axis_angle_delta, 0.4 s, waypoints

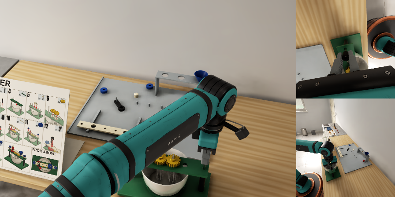R 504 -198 1021, 0 1 -100, -99 -10 0, 17. Base. Camera -219 -282 1801, 74 26 -62, 33 -94 0

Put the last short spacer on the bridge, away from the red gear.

position: 0.0 0.0 -0.4; gripper: 1.3
base: 0.0 0.0 0.0
